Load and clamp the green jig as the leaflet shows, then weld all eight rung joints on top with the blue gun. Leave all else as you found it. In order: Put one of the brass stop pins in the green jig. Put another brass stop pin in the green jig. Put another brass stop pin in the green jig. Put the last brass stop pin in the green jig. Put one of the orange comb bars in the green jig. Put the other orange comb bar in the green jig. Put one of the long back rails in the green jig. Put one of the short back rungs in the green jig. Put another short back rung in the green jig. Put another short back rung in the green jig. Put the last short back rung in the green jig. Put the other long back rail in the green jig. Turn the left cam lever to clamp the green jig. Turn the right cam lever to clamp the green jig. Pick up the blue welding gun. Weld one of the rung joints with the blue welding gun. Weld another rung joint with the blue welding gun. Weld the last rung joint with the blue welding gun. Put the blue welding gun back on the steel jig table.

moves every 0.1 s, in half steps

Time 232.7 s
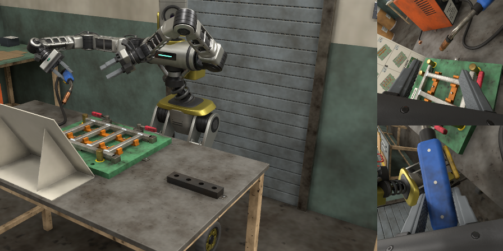C521 R362634749575563478434571476037e375602809 L414617703413545480522571567062e501556666

R457532520480474518500
R457534520480474518500
R456536519479476521500
R456538519479476521500
R458540518478476519500
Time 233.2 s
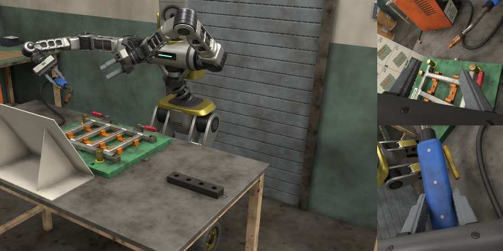C521 R350645755567572483431551448037e373602805 L414617703413545480522571567062e501556666

R456540519478476519500
R456540519480476518500
R456540519480476518500
R456542519479476521500
R456542519479476521500
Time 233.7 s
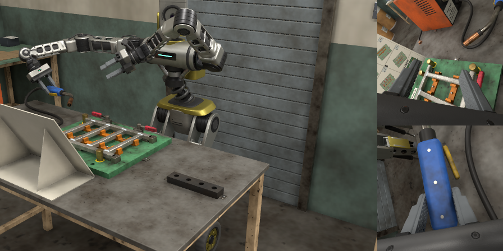C521 R337657760557581483439527425037e371603800 L414617703413545480522571567062e501556666

R455540517478476519500
R457542516480476518500e490502474
R459542517482478517500
R468538513484482514500
R482536509491488509500
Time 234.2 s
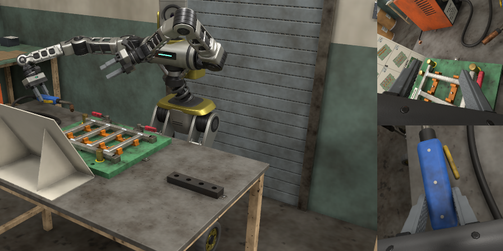C521 R326669765547586479454503411037e369605793 L414617703413545480522571567062e501555665

R491532504495494504500
R495530503496498502500
R498526501
R500522500
R502512499
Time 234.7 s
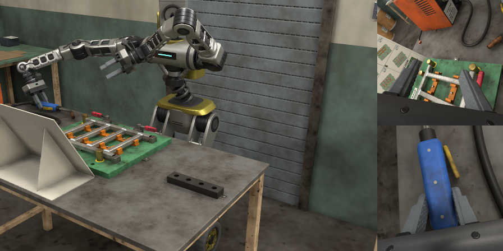C521 R324678765545587479457500410037e368609789 L414617703413545480522571567062e501555665

hold
hold
hold
R500500500500500500525
hold
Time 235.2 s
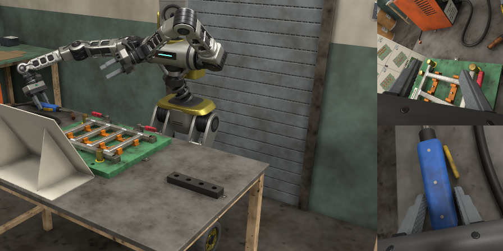C521 R325679765545587479457500410059e368610788 L414617703413545480522571567062e501555665

hold
hold
R501488502
R497466504
R495444504
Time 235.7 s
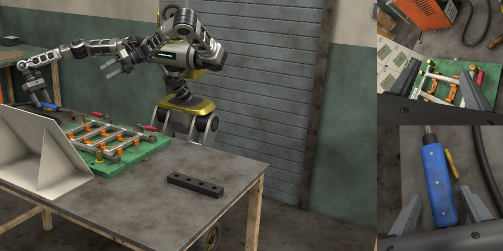C521 R324674765545587479457500410062e368608790 L414617703413545480522571567062e501555665

R494430507
R495418513
R498410519
R498412519
R498422519
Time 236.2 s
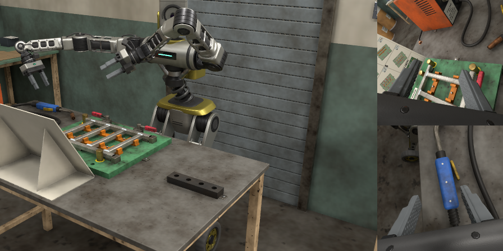C521 R323651770545587478457500410062e369601795 L414617703413545480522571567062e501555665

R500440513
R500458509
R500474504
hold
R500498500
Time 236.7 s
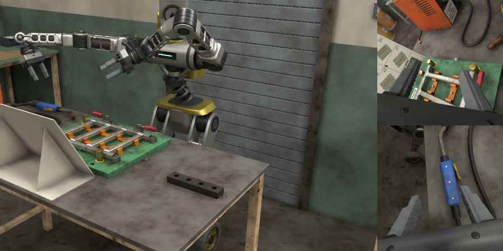C521 R323643771545587479457500410062e369599796 L414617703413545480522571567062e501555665

hold
hold
L520494504
L540488510
L552486511
L551486509
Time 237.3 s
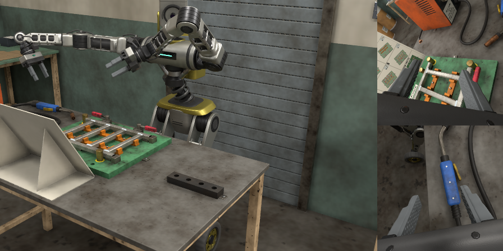C521 R323643771545587479457500410062e369599795 L420615704413545480522571567062e505553665

L539488508e525484501
L528492507e518486505
L514498502e510494502
Le503498501
hold
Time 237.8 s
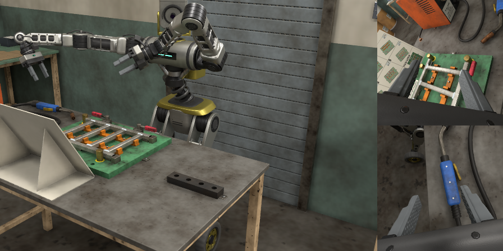C521 R323643771545587479457500410062e369599795 L428613706413545480522571567062e509551665

hold
hold
hold
hold
hold
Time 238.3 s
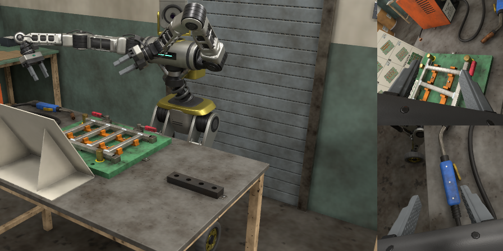C521 R323643771545587479457500410062e369599795 L428613706413545480522571567062e509551665

hold
hold
hold
hold
hold
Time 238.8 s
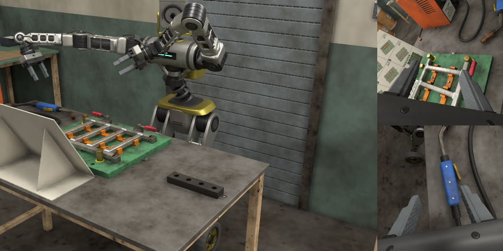C521 R323643771545587479457500410062e369599795 L428613706413545480522571567062e509551665

done
